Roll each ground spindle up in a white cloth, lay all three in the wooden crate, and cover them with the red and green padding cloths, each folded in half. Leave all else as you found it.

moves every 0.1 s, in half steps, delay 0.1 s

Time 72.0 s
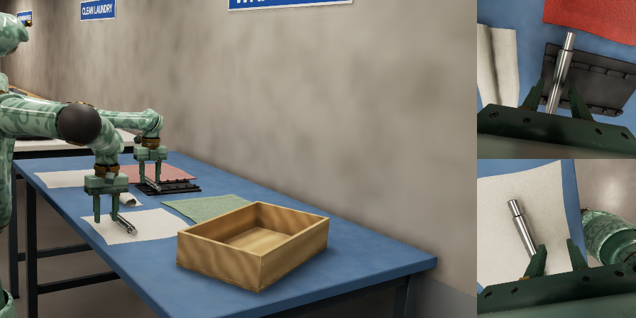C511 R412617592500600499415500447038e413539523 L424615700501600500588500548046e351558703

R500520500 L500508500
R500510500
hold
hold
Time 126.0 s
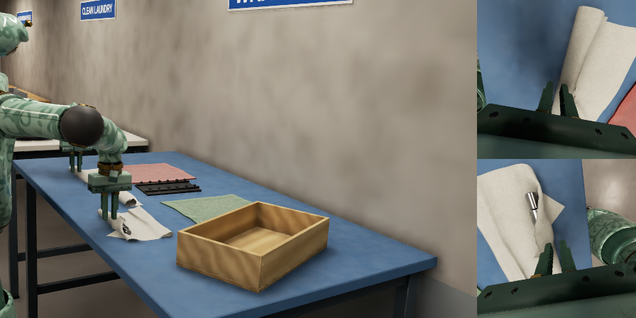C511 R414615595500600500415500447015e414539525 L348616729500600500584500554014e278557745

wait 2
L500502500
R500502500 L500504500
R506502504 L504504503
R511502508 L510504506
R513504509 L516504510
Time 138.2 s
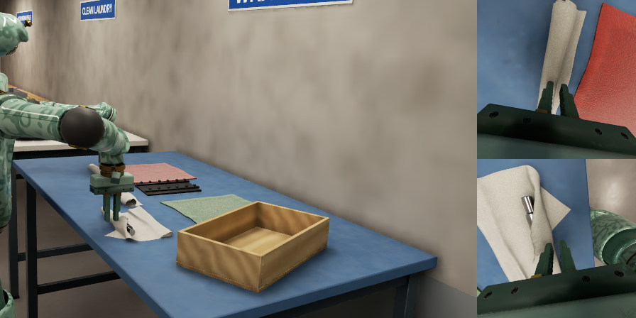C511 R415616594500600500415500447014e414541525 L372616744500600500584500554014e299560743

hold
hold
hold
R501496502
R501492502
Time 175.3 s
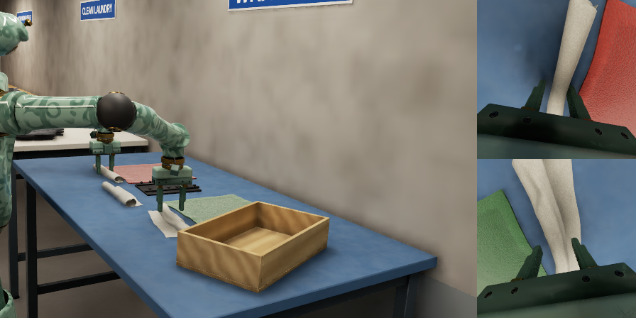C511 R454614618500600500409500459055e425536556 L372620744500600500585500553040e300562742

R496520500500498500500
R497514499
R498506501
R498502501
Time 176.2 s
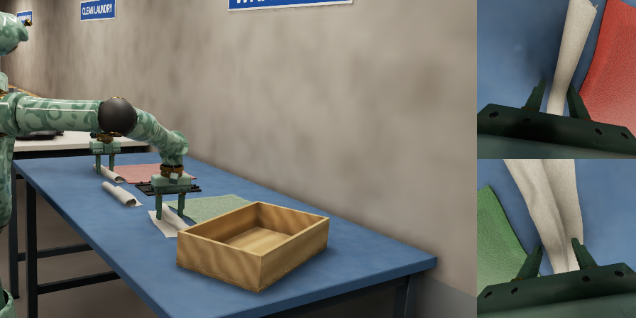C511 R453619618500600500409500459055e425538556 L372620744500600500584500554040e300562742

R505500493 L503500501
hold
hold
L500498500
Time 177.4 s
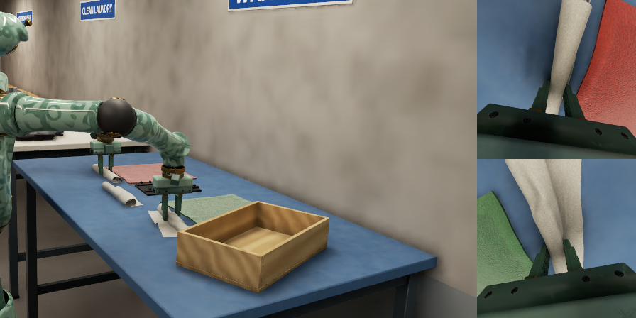C511 R454619617500600500409500459026e425538555 L373620745500600499584500554026e300562742

R500498500500500500490
hold
hold
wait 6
R497482499 L499484498
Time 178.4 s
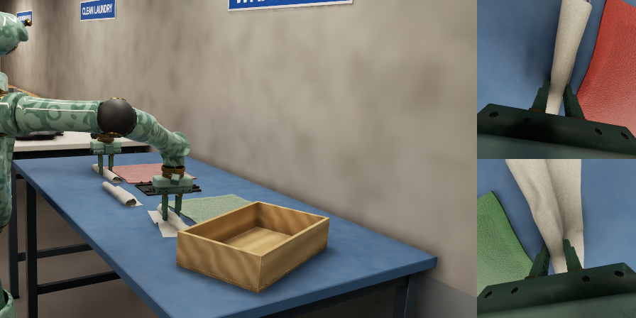C511 R454619617500600500409500459026e425538555 L373620745500600499584500554026e300562742

R497466499 L497468499
R497446499 L497446499502500499500
R496430497499500498500 L496430497
R494426496 L495426494502502499500
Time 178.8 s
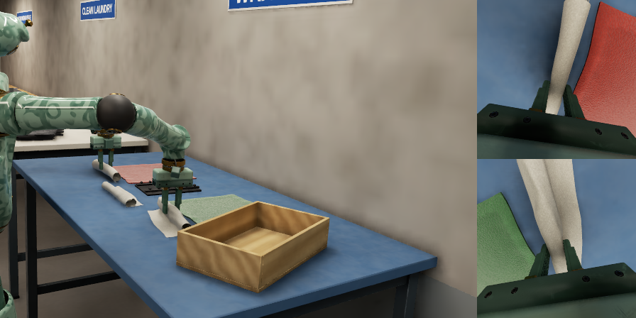C511 R454610616500600500409500459026e424533553 L373612744500600500584500554026e300558743

R494430496 L494430488
R493432495 L492436479
R491432491 L491440473
R489432488 L491440469
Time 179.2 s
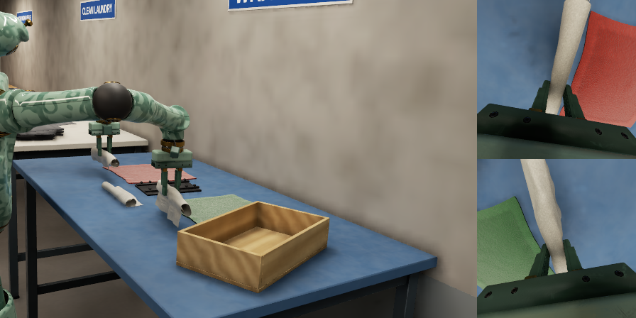C511 R453596615500600500409500459026e423527551 L372599741501600500585499553026e299551745

R489432488 L489440465
R489432488 L490440463
R488434486 L489442465
R491438487 L490446467
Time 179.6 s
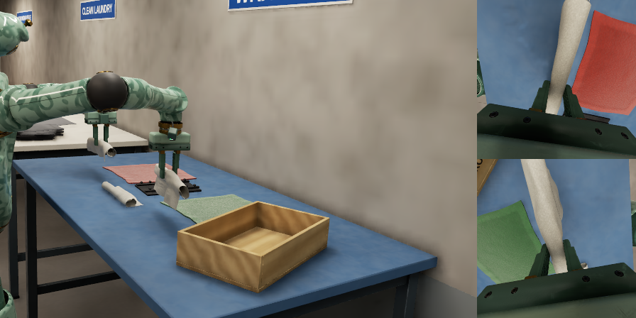C511 R451583613500600500409500459026e420521547 L370587734501600500585499553026e299544745

R492444488 L492452471
R491456491 L493460477
R492468493 L494470483
R495480496 L495482489
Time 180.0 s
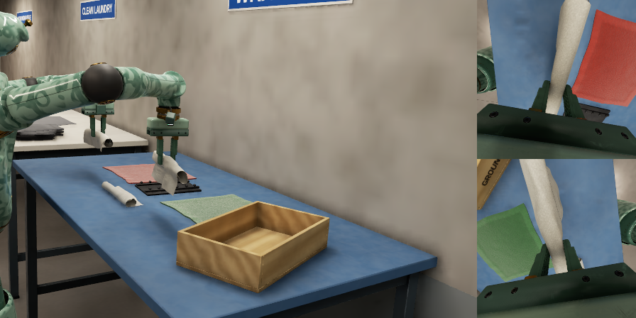C511 R449574611500600500409500459026e419517545 L369579729501600500585499553026e299539745

hold
L499496498
hold
hold
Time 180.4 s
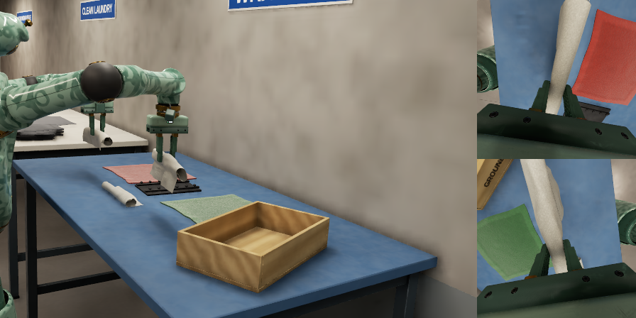C511 R449574611500600500409500459026e419517545 L369579728501600500585499553026e299539745

hold
hold
R496496497
hold
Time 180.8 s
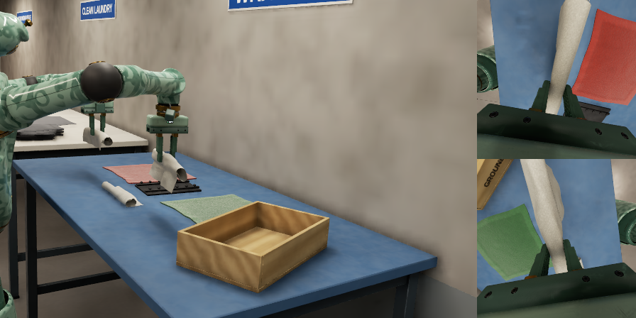C511 R449574611500600500409500459026e419517545 L369579729501600500585499553026e299539745

L496494497
hold
hold
hold
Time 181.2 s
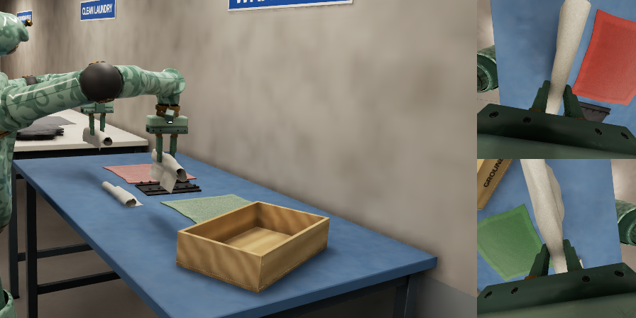C511 R449574611500600500409500459026e419517545 L369579728501600500585499553026e299539745

hold
R497494499
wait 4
B500498500
B500497500
B500496500
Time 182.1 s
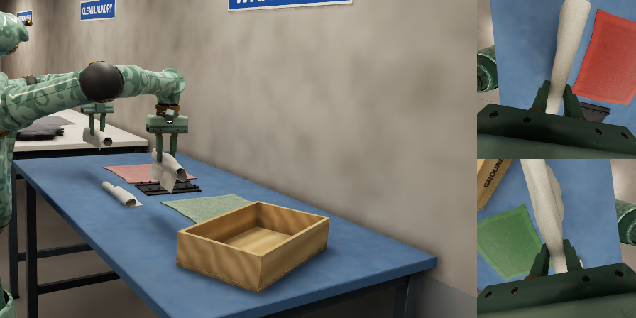C511 R449574610500600500409500459026e419517544 L369579728501600500585499553026e300539744

B500495500
B500493500
B500492500
B500492500
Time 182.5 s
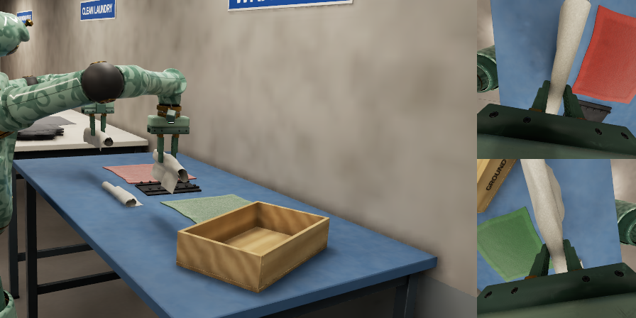C511 R451574608500600500409500459026e420517542 L371579726501600500585499553026e301539742

B500492500
B500491500
B500490500
L499494498 B500489500
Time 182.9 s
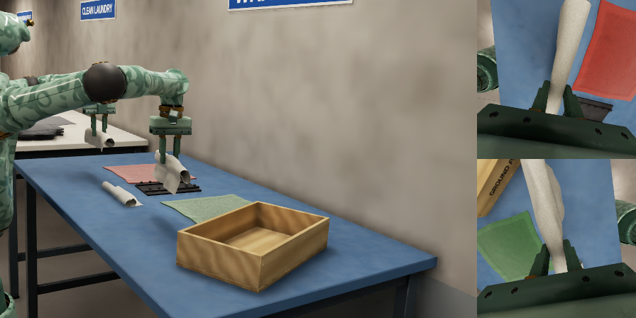C511 R453574605500600500409500459026e422517539 L373579723501600500585499553026e303539739

B500489500
B500489500
B500489500
B500489500
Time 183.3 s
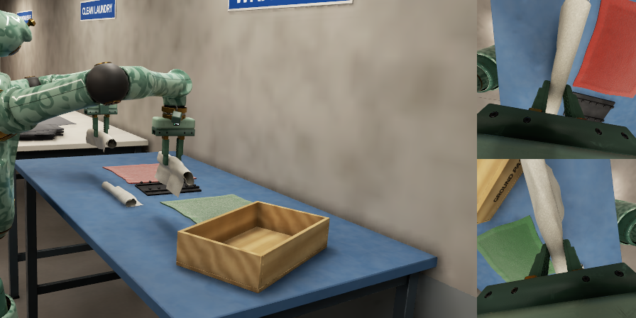C511 R455574601500600500409500459026e425517535 L375579719501600500585499553026e306539735

B500489499
B500489499
B500490500
B500491500
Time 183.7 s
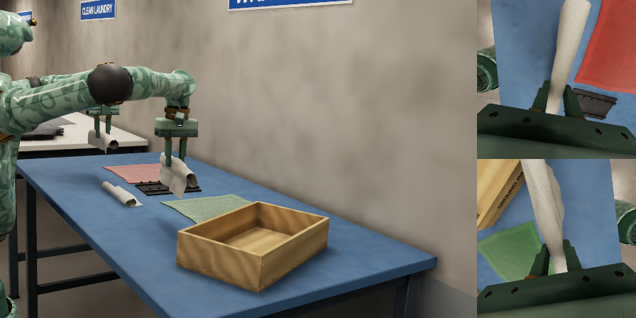C511 R458574597500600500409500459026e427517531 L378579715501600500585499553026e308539731

B500491500
B500492500
B500492500
B500493500
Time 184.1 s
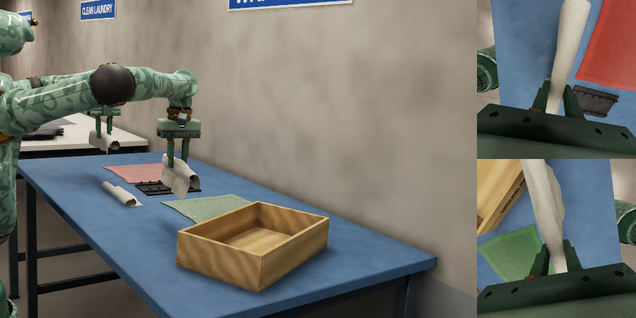C511 R460574594500600500409500459026e429517528 L380579712501600500585499553026e310539728

B500495500
B500496500
B500497500
B500498500
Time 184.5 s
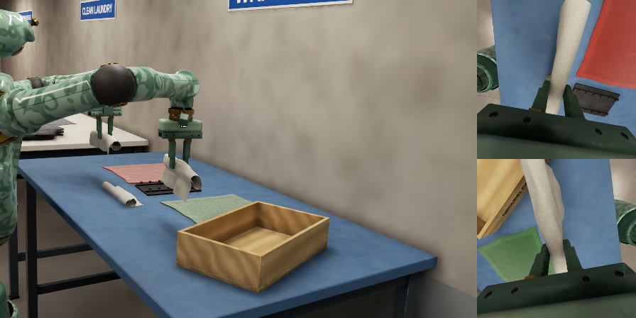C511 R461574592500600500409500459026e430517527 L381579710501600500585499553026e311539727

hold
B500499500
B500498500
B500497500
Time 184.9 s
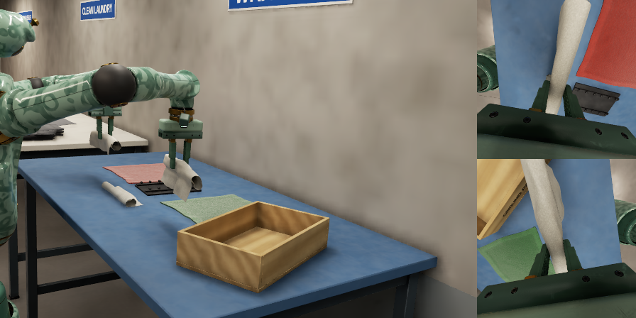C511 R461574592500600500409500459026e430517526 L381579710501600500585499553026e311539726

B500496500
B500496500
B500495500
B500493500
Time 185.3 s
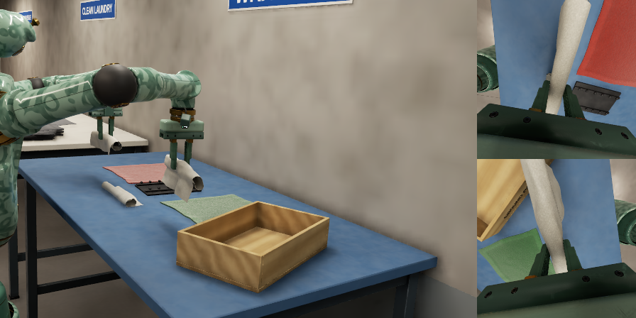C511 R462574590500600500409500459026e431517525 L382579708501600500585499553026e312539725

B500492500
B500491500
B500491500
B500490500
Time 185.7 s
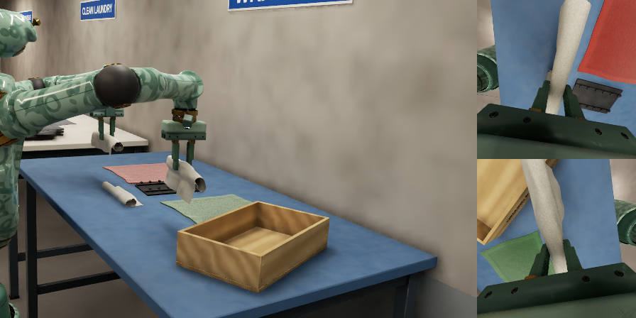C511 R464574587500600500409500459026e433517521 L384579705501600500585499553026e314539722

B500490500
B500489500
B500489500
B500489500
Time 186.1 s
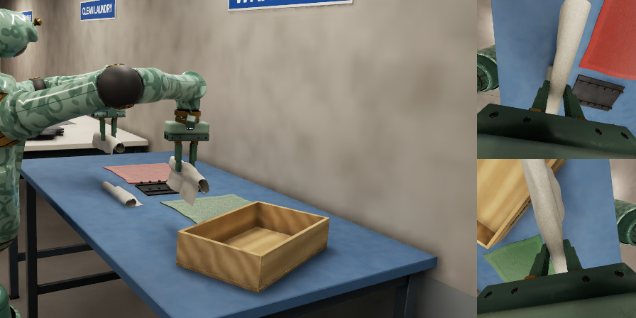C511 R466574584500600500409500459026e435517518 L386579701501600500585499553026e317539718

B500489500
B500489500
B500489500
B500490500
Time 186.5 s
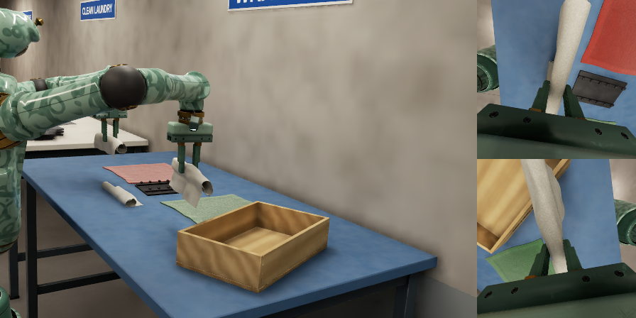C511 R469574580500600500409500459026e438517514 L389579698501600500585499553026e319539714

B500490500
B500491500
B500491500
B500492500
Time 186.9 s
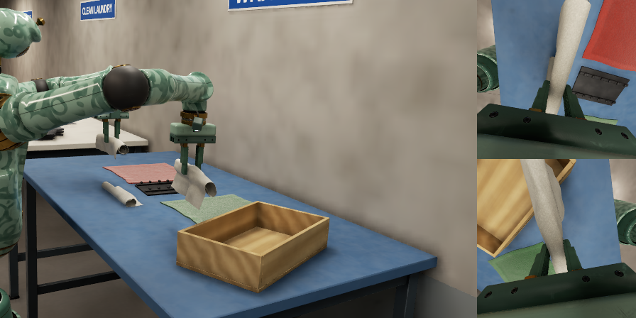C511 R471574576500600500409500459026e440517511 L391579694501600500585499553026e321539711

B500493500
B500494500
B500495500
B500496500
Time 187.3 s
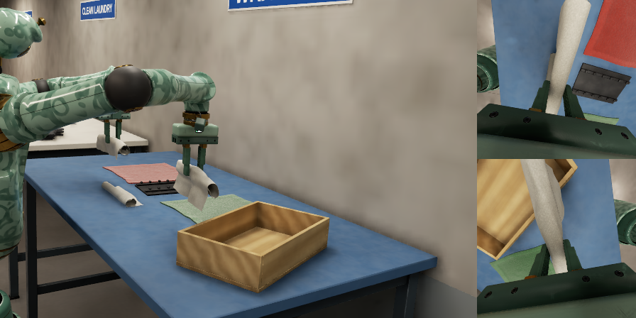C511 R472574574500600500409500459026e441517508 L392579692501600500585499553026e323539709

B500497499
B500498500
hold
B500499500
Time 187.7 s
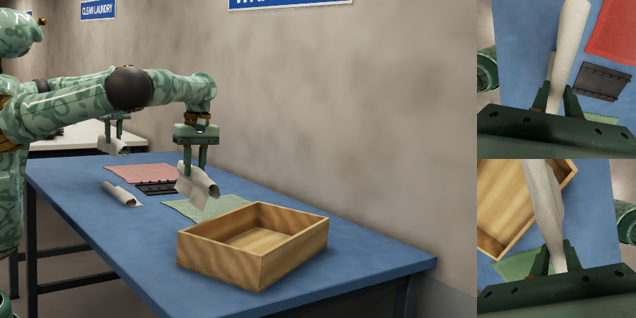C511 R473574573500600500409500459026e442517508 L393579691501600500585499553026e323539708

B500498500
B500497500
B500496500
B500495500
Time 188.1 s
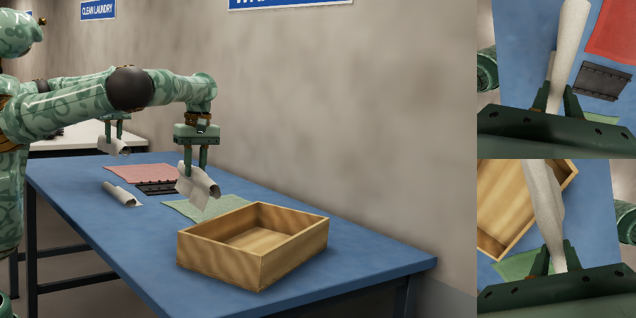C511 R473574572500600500409500459026e443517506 L393579690501600500585499553026e324539707

B500494500
B500493500
B500492500
B500491500
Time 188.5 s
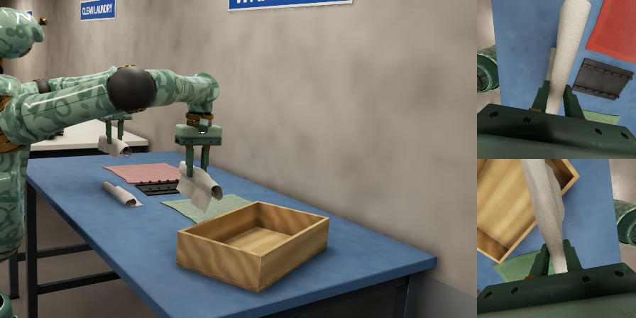C511 R475574570500600500409500459026e444517504 L395579688501600500585499553026e325539705

B500490500
B500489500
B500489500
B500489499
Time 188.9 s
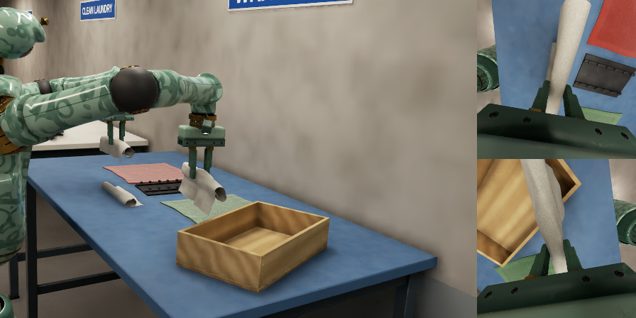C511 R477574566500600500409500459026e446517500 L397579684501600500585499553026e328539701

B500489499
B500489500
B500489500
B500490500
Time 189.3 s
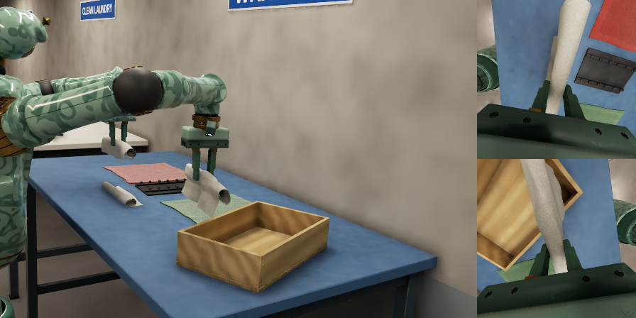C511 R480574562500600500409500459026e449517496 L400579680501600500585499553026e330539697

B500490500
B500490500
B500491500
B500492500
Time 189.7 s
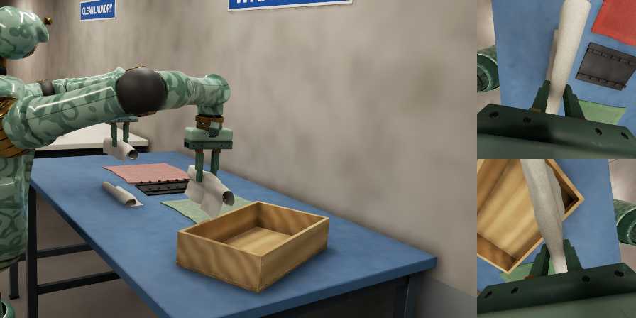C511 R482574559500600500409500459026e451517493 L402579677501600500585499553026e333539694

B500493500
B500494500
B500495500
B500497500
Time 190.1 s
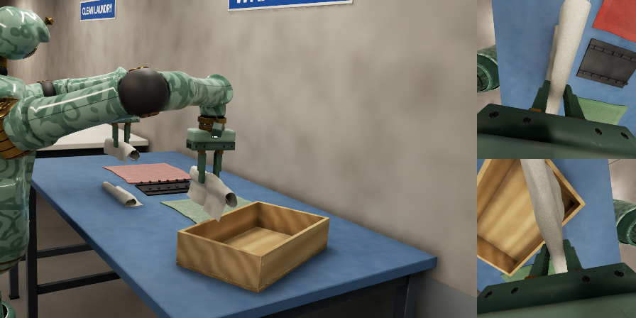C511 R483574557500600500409500459026e452517491 L403579674501600500585499553026e334539691

B500498500
hold
hold
hold
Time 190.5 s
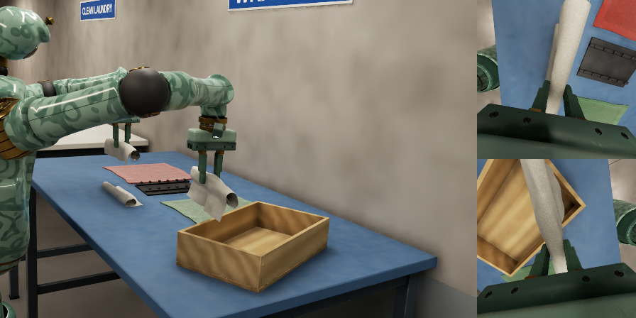C511 R483574556500600500409500459026e453517490 L404579674501600500585499553026e334539691

hold
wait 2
R504496500500508500500
R513500503500516500500
R522504504500524500500
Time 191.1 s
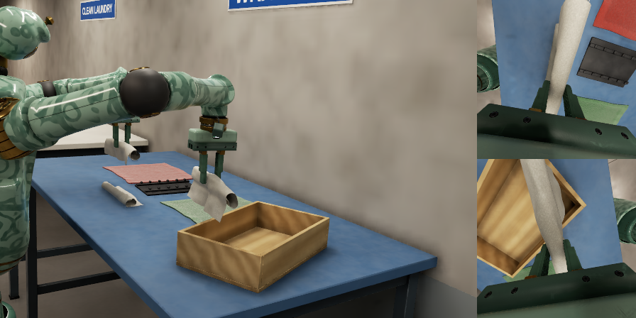C511 R485574556500600500407500464026e453517491 L404579674501600500585499553026e334539691

R528506506499530498500
R530506505499534498500
R530506505500534500500
R530506505502534499500
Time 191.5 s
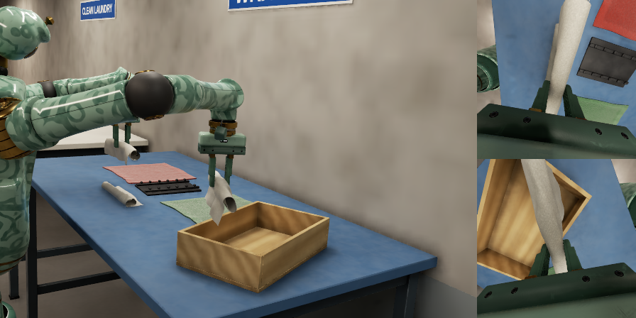C511 R491577558500600499401500487026e455519495 L404579674501600500585499553026e334539691

R530506505501534497500
R530506507499534498500
R530504507500534500500
R530506505500534500500
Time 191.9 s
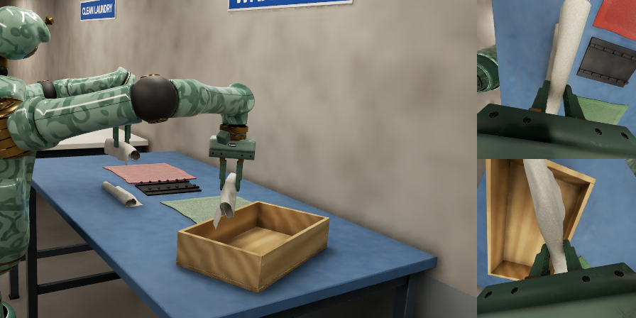C511 R498579560500600499401500512026e456521500 L404579674501600500585499553026e334539691

R531506504501534497500
R530506505501534497500
R530506507500534500500
R528512506500534500500
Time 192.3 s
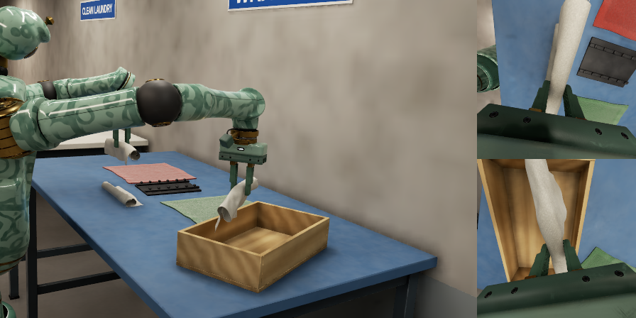C511 R505581561500600500407500536026e458523506 L404579674501600500585499553026e334539691

R525518505499532498500
R517534503501524497500
R508548503502516499500
R503550501500512500500
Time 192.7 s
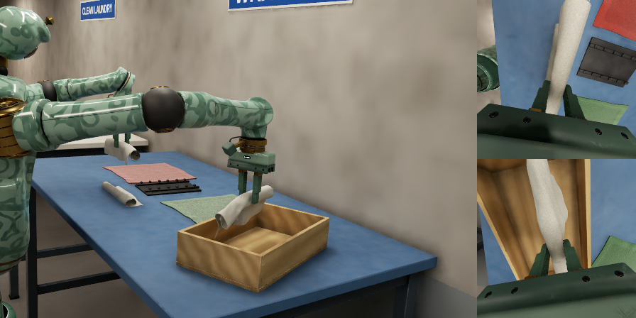C511 R509589562500600500415500553026e459528510 L404579674501600500585499553026e334539691

R501536502500508500500
R498516501
R497502499
hold
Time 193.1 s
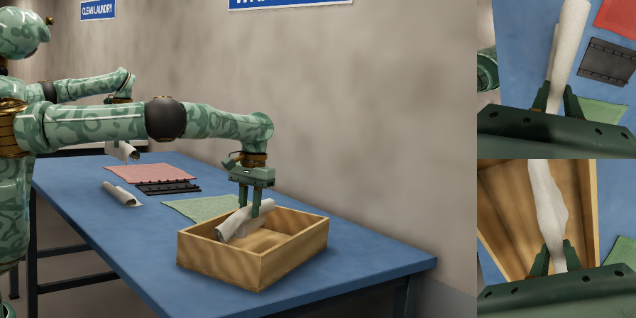C511 R509595563500600500417500556026e459531510 L404579674501600500585499553026e334539691

hold
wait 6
R497496499
R497506499
R497518499
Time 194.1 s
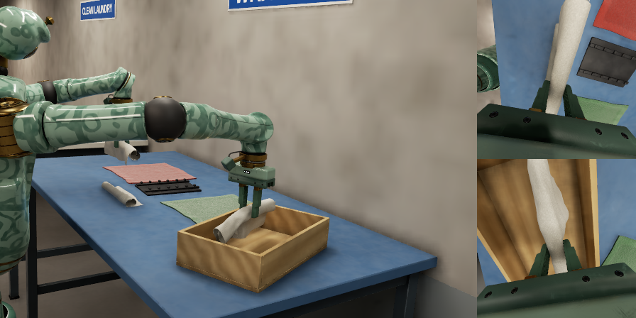C511 R509595563500600500417500556026e459532510 L404579674501600500585499553026e334539691

R497530499
R496540500
R493542504
R488538506
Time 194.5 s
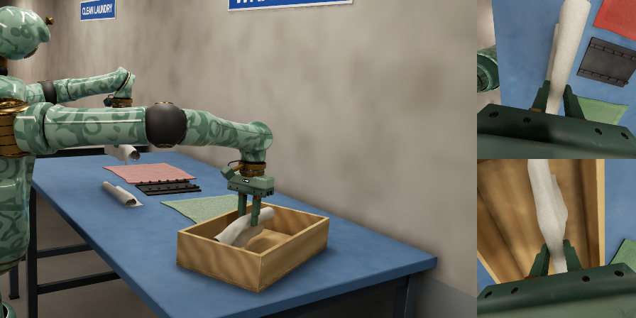C511 R509604563500600500417500556026e460536511 L404579674501600500585499553026e334539691

R483532511
R479528511
R480520510
R486512507
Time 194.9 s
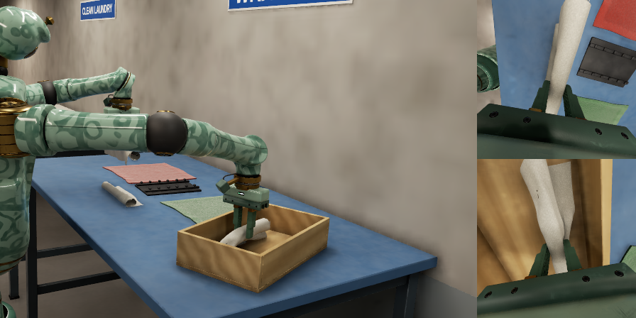C511 R506611565500600500417500556026e460540511 L404579674501600500585499553026e334539691

R493502504
hold
hold
R497496499
R496498500
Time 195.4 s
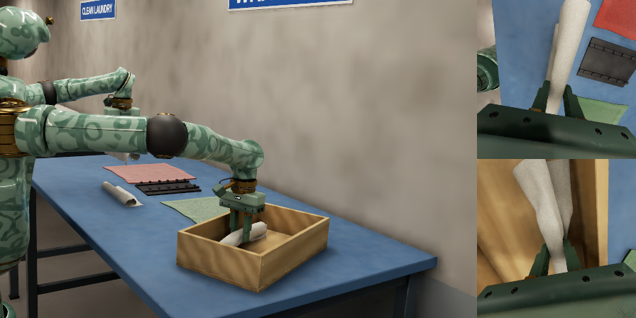C511 R505613566500600500417500556026e460540511 L404579674501600500585499553026e334539691

R492500502
R492500502
R492502502
R492502502501500502500
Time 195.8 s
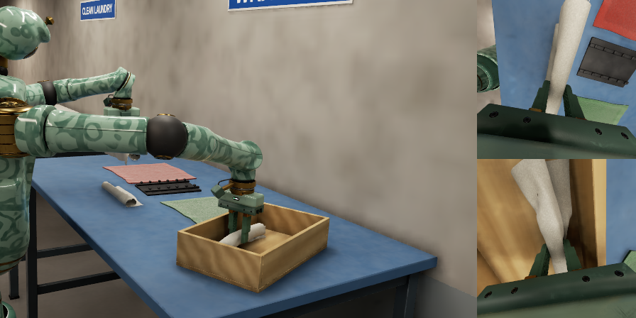C511 R504614566500600500417500556026e460541511 L404579674501600500585499553026e334539691

R492502502
R494500501
R494502501
R495504503
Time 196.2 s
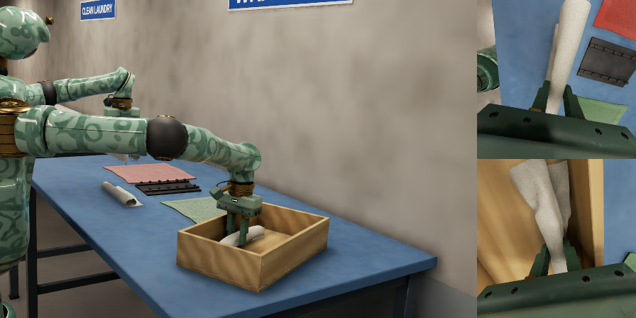C511 R503615567499600500417499556026e460541511 L404579674501600500585499553026e334539691

R495504503
R499492498
hold
hold
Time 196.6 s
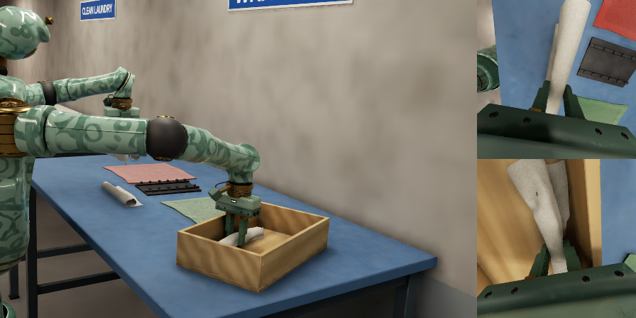C511 R502615567499600500417499556026e460541511 L404579674501600500585499553026e334539691

hold
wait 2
R498496501
hold
hold
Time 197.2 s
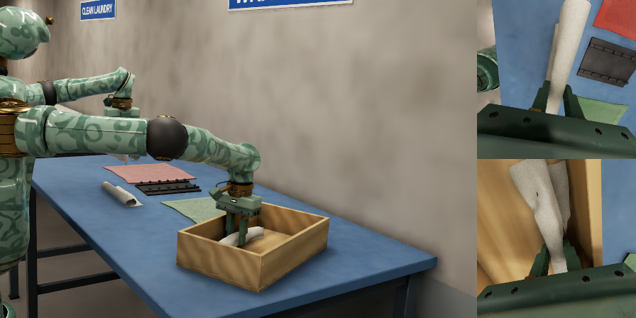C511 R502616567499600500417499556026e460541511 L404579674501600500585499553026e334539691

R497496499
hold
hold
R497500499500500500510
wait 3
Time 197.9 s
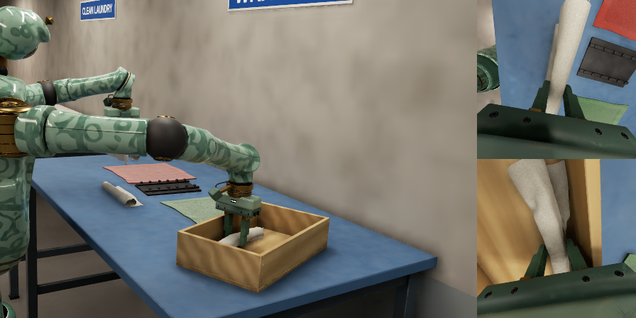C511 R502616567499600500417499556036e460541511 L404579674501600500585499553026e334539691

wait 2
R499478498
R499456498499500498500
R503434496
R505424493
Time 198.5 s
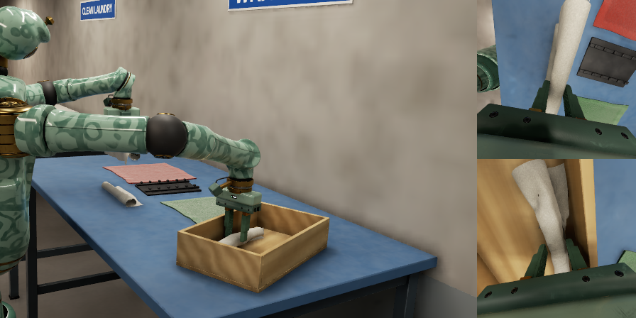C511 R502610567500600500417500556036e460537510 L404579674501600500585499553026e334539691

R510416488
R513416486
R515420486
R513430486
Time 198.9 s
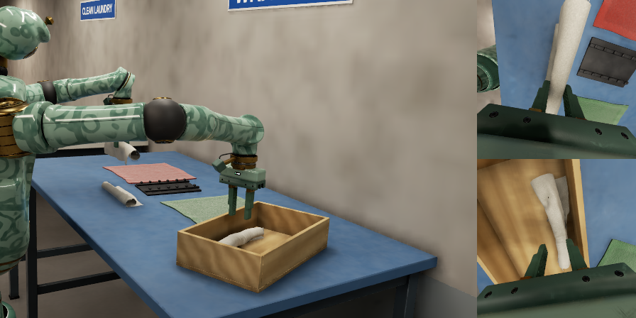C511 R505593565500600500417500556036e459529509 L404579674501600500585499553026e334539691

R510446488
R505460493
R502478495
hold
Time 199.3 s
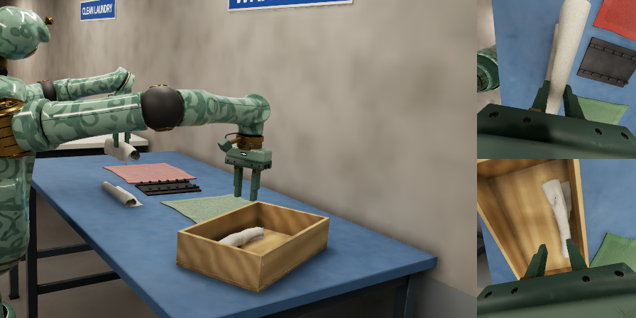C511 R507583563500600500417500556036e458525509 L404579674501600500585499553026e334539691

hold
hold
R487496493502492499500
R473494487502484499500
